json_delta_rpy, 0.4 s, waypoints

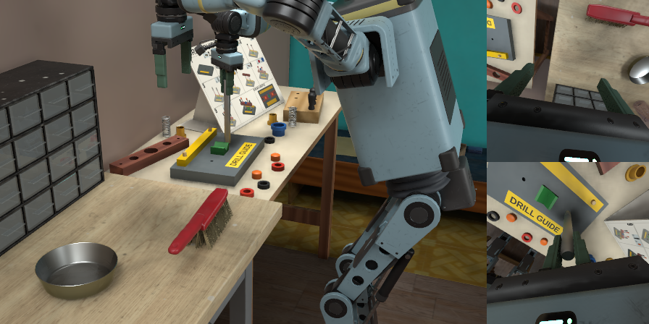R 492 -77 213, 0 0 -100, 80 -59 0, 19. L 408 438 404, 0 0 -100, 0 100 0, 110. Base. Camera -208 1657 786, 32 -86 -40, -94 -35 0

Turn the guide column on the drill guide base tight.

{"right": {"position": {"x": 0.0, "y": 0.0, "z": -1.1}, "rotation": {"roll": 0.0, "pitch": 0.0, "yaw": -46.1}, "grip": 0.00}}
